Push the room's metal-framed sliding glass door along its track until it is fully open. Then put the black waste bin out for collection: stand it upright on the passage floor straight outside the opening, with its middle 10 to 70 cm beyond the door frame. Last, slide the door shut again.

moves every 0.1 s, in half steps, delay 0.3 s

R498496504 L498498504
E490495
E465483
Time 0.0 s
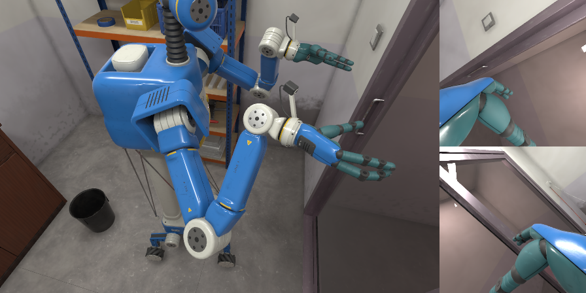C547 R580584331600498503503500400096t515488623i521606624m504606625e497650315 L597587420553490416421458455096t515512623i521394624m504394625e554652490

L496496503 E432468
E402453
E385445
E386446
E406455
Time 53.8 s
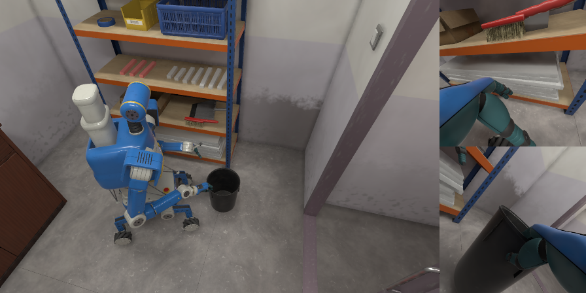C547 R483859481533593518582463543000t517550622i521565624m504563624e385810408 L462843557543590506544485411096t515512623i521394624m504394625e377816557

B526494490
B533492487
B539490484
B545489482
B550487480
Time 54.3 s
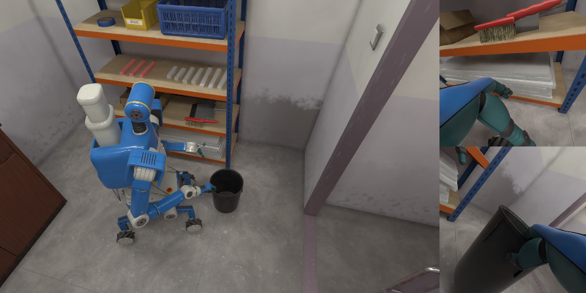C547 R490858479533593517583463542000t517550622i522565624m504562624e390810408 L470843555543590505542485411096t515512623i521394624m504394625e385816557

B555486478
B559485476
B563484475
B566483474
B568483473
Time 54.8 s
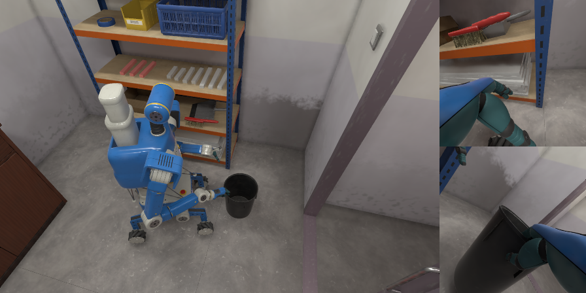C547 R515858469534593515586463536000t517550622i522565624m504562624e411810406 L501843547543590502536485408096t515512623i521394624m504394625e416816554

B569482472
B569482472
B570482472
B568483472
Rt500520488i499495499m501488493 B566483473
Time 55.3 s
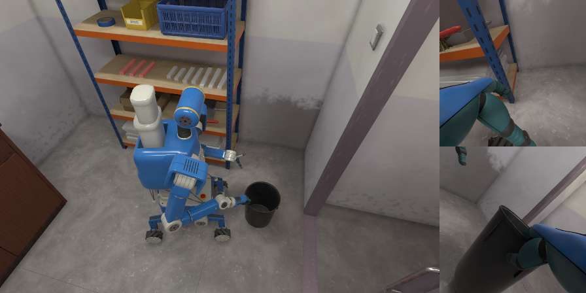C547 R550859453535593511589463527000t517550622i522565624m504562624e440810401 L544843532543590498526485405096t515512623i521394624m504394625e460816548

B563484475
B559485476
B555486478
B551487480
B544489482
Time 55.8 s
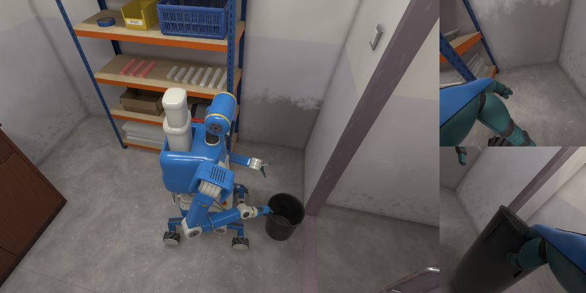C547 R583859433536593508591463518000t516550621i521565624m504562624e468810392 L585843512542590493516485403096t515512623i521394624m504394625e504816536

B539491484
B533492487
B525494490
B517496493
B510498496
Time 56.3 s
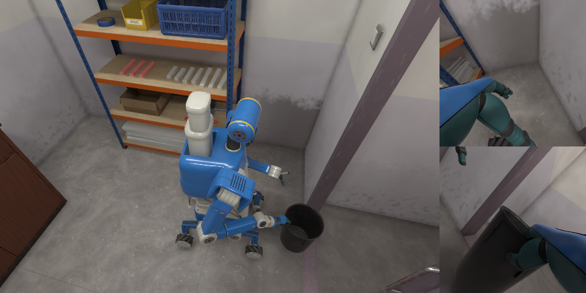C547 R606859417537593505592463511000t516550621i520565624m504562624e488810384 L613843495542590490509485402096t515512623i521394624m504394625e534816525

hold
hold
hold
hold
hold
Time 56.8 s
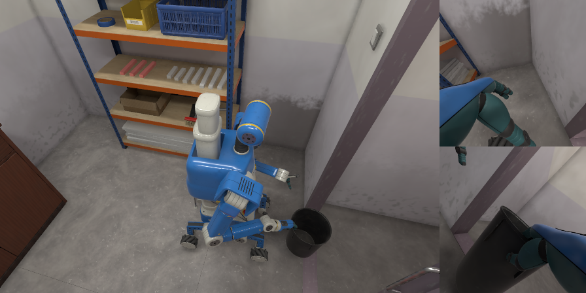C547 R613859411537593504592463509000t516550621i520565624m504562624e495810381 L622843489542590489507485401096t515512623i521394624m504394625e544816522

E495489
E486465
E476440
E473430
E478444
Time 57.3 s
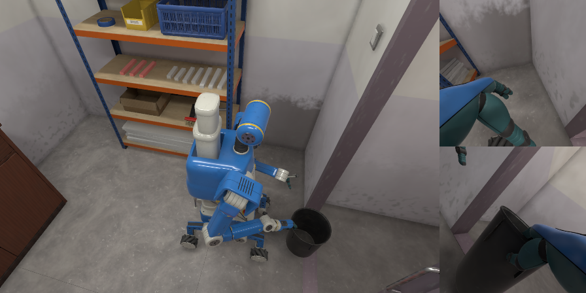C547 R613859411537593504592463509000t516550621i520565624m504562624e494810382 L622843489542590489507485401096t515512623i521394624m504394625e543816522

hold
hold
hold
hold
hold
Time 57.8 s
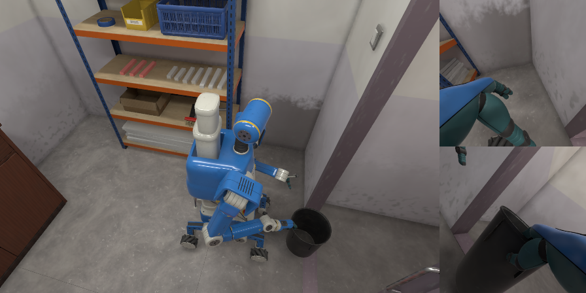C547 R613859411537593504592463509000t516550621i520565624m504562624e494810381 L622843489542590489507485401096t515512623i521394624m504394625e543816522

hold
R505496496
R533496477501504497500
R565496455499508498500
R582496445499508498500
R583494442498508496500
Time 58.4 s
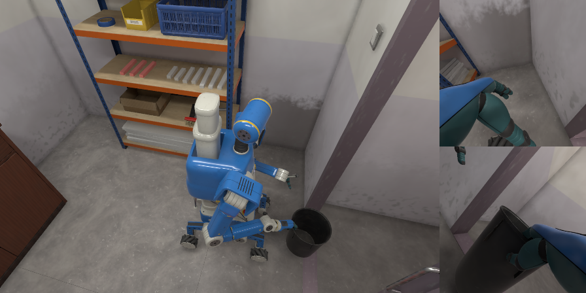C547 R614859410537593504592463508000t516550621i520565624m504562624e495810381 L622843489542590489507485401096t515512623i521394624m504394625e543816522

R583494442500510496500
R583496442501510497500
R582494445499510498500
R581494443498508496500
R582494445498508496500
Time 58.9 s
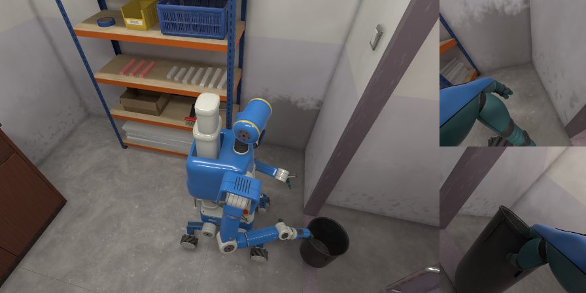C547 R636859395537593501593463501000t516550621i520565624m504563624e513814375 L622843489542590489507485401096t515512623i521394624m504394625e543816522

R582494445498510496500
R583498447499510498500
R579502453501508497500
R578512464498508496500
R574522478498508496500
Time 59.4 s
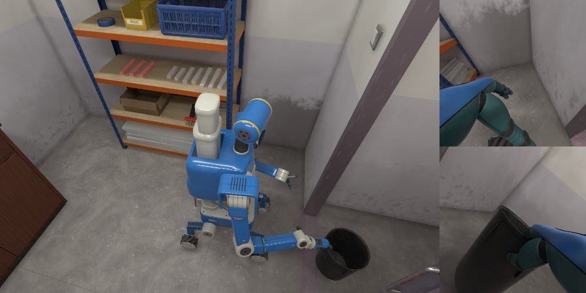C547 R659859380536593498593464493000t516550621i520565624m504563624e535813370 L622843489542590489507485401096t515512623i521394624m504394625e543816522

R567530487498508496500
R558534492498506496500
R540538496
R525538497
R513536498
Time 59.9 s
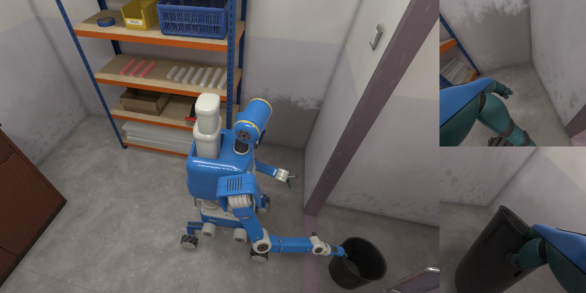C547 R679866372536593495592464486000t516550621i520565624m504563624e557809374 L622843489542590489507485401096t515512623i521394624m504394625e543816522

R505528502
R501522502
R499516503
R498506501
hold
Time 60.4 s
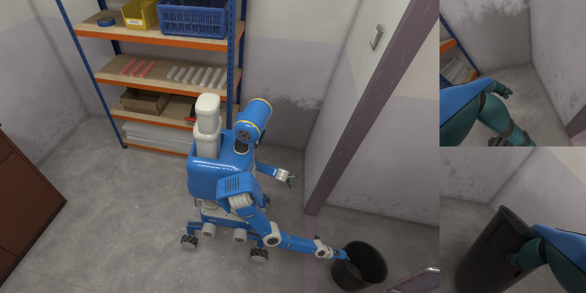C547 R684877371536593495592464486000t516550621i520565624m504563624e570804380 L622843489542590489507485401096t515512623i521394624m504394625e543816522

hold
hold
R500496500499500503500t500510495i500497499m500494497
Rt499500500i500499500m500500501
Rt500498500i500502500m500502500
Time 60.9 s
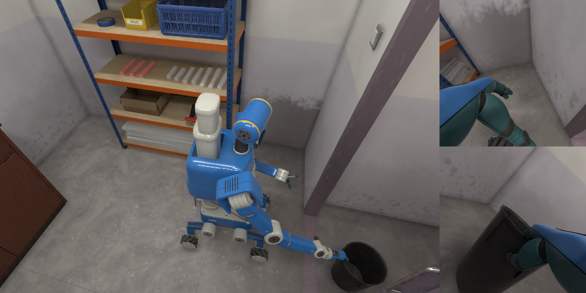C547 R684879372536593495592463486000t516550621i520565624m504562624e573802382 L622843489542590489507485401096t515512623i521394624m504394625e543816522

R496496497499500498500t500496500i500504500m500504500
R497496499t499482502i500512501m500510500
Rt500468502i500525501m500520501
Rt499456503i500533501m500526502
Rt500455500i501527499m500530501
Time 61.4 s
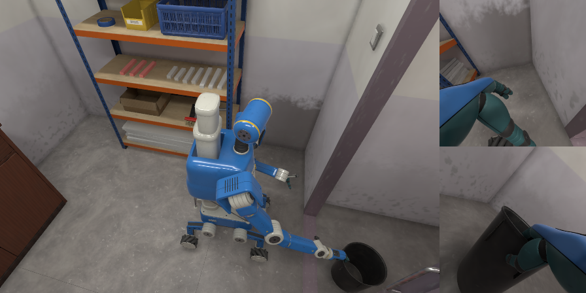C547 R684879371535593495592464486010t516544622i520570624m504567624e573802381 L622843489542590489507485401096t515512623i521394624m504394625e543816522

Rm500524500
Ri500505499
hold
Ri500501500
Rt500499500
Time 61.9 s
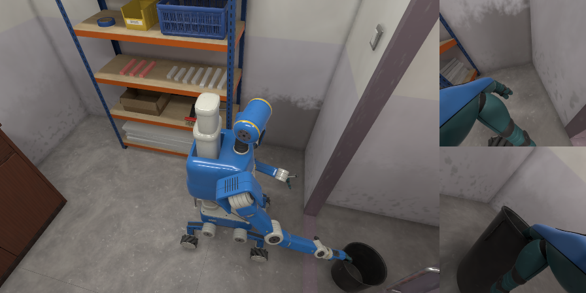C547 R684879371535593495592464486096t516490624i521605624m503605626e573802382 L622843489542590489507485401096t515512623i521394624m504394625e543816522

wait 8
R500496500
R500492500
R498486501
R495474498
R493456499
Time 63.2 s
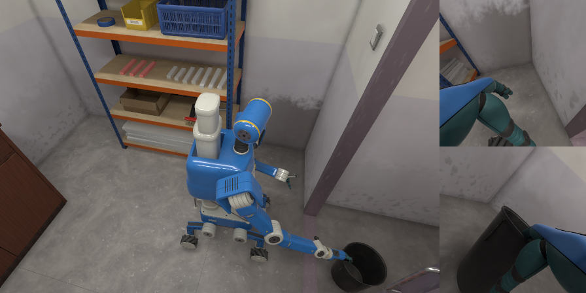C547 R684879372535593495592464486096t516488623i521606624m504606626e573802382 L622843489542590489507485401096t515512623i521394624m504394625e543816522

R487440502
R487430504
R486424502e461510465
R485420501e466504466
R480416494505502496500e462504467
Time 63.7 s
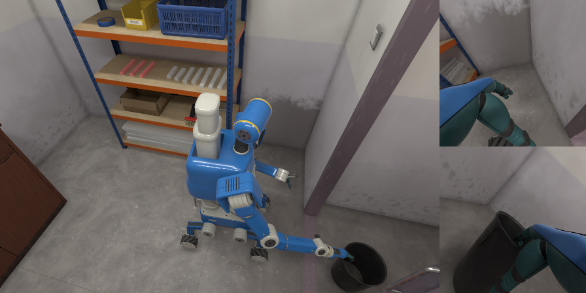C547 R683871371535593495592464486096t516488623i521606624m504606626e566806377 L622843489542590489507485401096t515512623i521394624m504394625e543816522

R472410487511506490500
R462404476516510483500
R455398466523512478500
R451396459525514474500
R449392458526516472500
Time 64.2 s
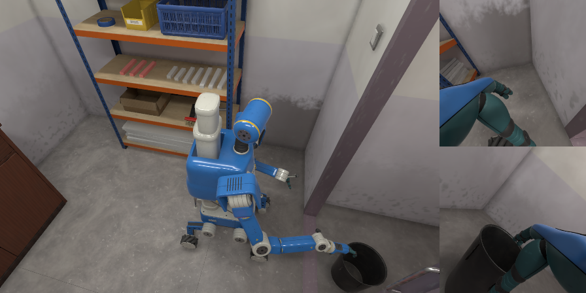C547 R678849371538592497591462483096t516488623i521606624m504606626e554808369 L622843489542590489507485401096t515512623i521394624m504394625e543816522

R449394458526516472500
R449394458527514474500
R450394460527514474500
R450394460527516474500
R450396460526516472500
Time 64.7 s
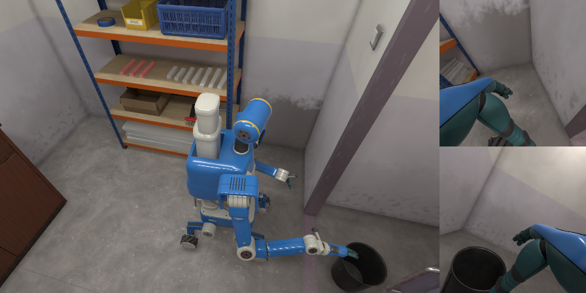C547 R665821361559580511577449461096t516488623i521606624m504606626e536811365 L622843489542590489507485401096t515512623i521394624m504394625e543816522

R450396460526514472500
R448396461527514474500e478504510
R449396463525514474500e488506512
R449398463525516474500e498506519
R449398463525516474500e508506521
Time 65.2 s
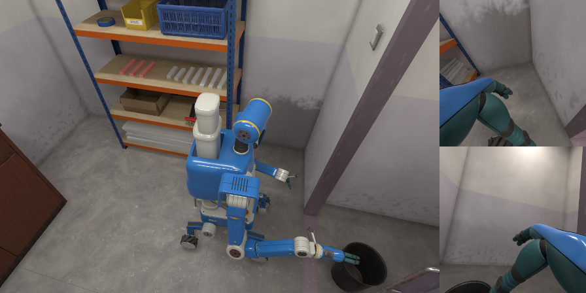C547 R652793350578559519556445439096t516488623i521606624m504606626e526813368 L622843489542590489507485401096t515512623i521394624m504394625e543816522

R449396463525514474500
R449396463525514474500
R449398463525514474500
R449398463525516473500
R449398464525516474500
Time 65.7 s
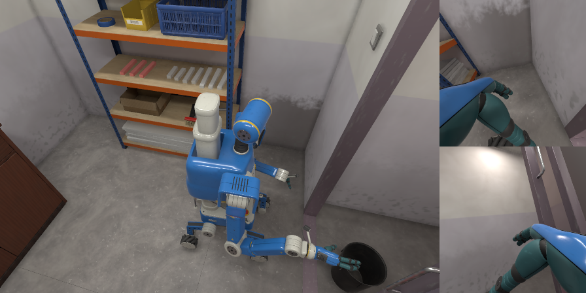C547 R639764340592534519534452419096t516488623i521606624m504606626e526814371 L622843489542590489507485401096t515512623i521394624m504394625e543816522

R449396464525514474500
R449396464525514474500
R451398464525516474500
R459400462524516475500e585462465
R470404457520514477500
